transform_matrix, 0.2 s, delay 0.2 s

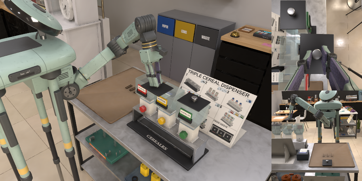R 417 -477 395, -2 -34 -94, -100 2 2, 24. Base. Camera -241 -1020 892, 59 60 -54, 72 -70 0
matrix: -0.014 -1.000 -0.025 0.417 -0.941 0.022 -0.337 -0.477 0.337 0.018 -0.941 0.395; gripper: 0.024
base: 0.000 0.000 0.000

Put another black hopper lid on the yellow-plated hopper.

matrix: -0.004 -1.000 -0.022 0.489 -0.939 0.012 -0.343 -0.484 0.343 0.019 -0.939 0.380; gripper: 0.015
